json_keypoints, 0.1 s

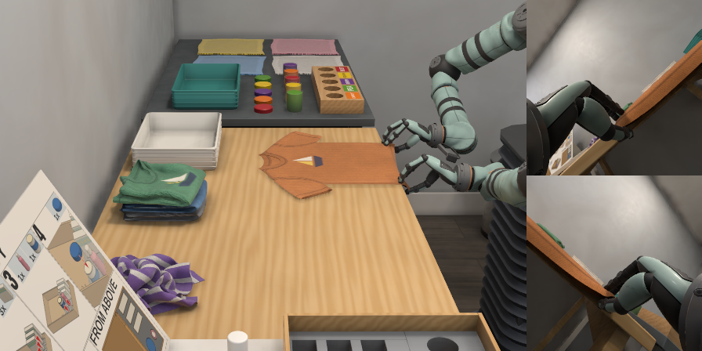R 475 -123 9, 86 4 -50, 50 2 87, 13, tips 13 14 104, 18 39 104, 3 41 106. L 476 113 8, 86 -5 -50, -50 3 -87, 22, tips 13 -7 104, 17 -42 105, 3 -41 106. Base. Camera 805 1607 662, 0 -92 -40, -100 0 0
{"right": {"points": [371.4, -127.7, 69.3, 466.8, -123.1, -5.2, 483.5, -122.3, 23.7], "thumb": [12.7, 14.1, 104.4], "index": [17.7, 38.9, 104.4], "middle": [3.5, 41.3, 105.9]}, "left": {"points": [372.0, 119.3, 68.2, 465.3, 113.7, -9.9, 486.3, 112.6, 26.6], "thumb": [12.8, -7.0, 104.4], "index": [17.5, -42.0, 105.5], "middle": [3.4, -41.3, 106.3]}, "base": [0.0, 0.0, 0.000]}

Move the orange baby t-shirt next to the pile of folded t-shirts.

{"right": {"points": [371.8, -127.7, 68.9, 470.4, -123.0, 0.0, 480.4, -122.6, 17.3], "thumb": [13.7, 36.1, 100.4], "index": [15.7, 28.9, 99.4], "middle": [3.5, 36.3, 101.9]}, "left": {"points": [372.3, 119.4, 67.7, 471.0, 113.6, -1.0, 481.0, 113.0, 16.3], "thumb": [13.8, -32.0, 101.4], "index": [16.5, -30.0, 100.5], "middle": [4.4, -34.4, 102.3]}}
